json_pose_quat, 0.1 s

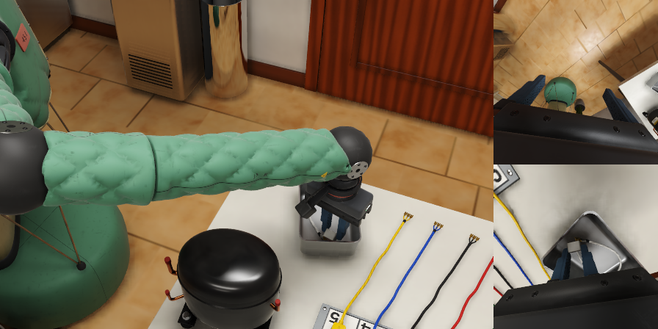R 710 -682 42, 2 2 -100, -64 77 0, 21. L 747 -87 346, 0 0 -100, 0 -100 0, 110. Camera 399 -1291 913, 16 67 -72, 97 -24 -1
{"right": {"position": [0.710, -0.682, 0.042], "rotation": [0.015, -0.338, 0.941, 0.007], "gripper": 0.021}, "left": {"position": [0.747, -0.087, 0.346], "rotation": [0.001, -1.000, 0.000, 0.001], "gripper": 0.110}}

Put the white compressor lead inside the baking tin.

{"right": {"rotation": [0.015, -0.338, 0.941, 0.006], "gripper": 0.000}, "left": {"position": [0.746, -0.087, 0.346]}}
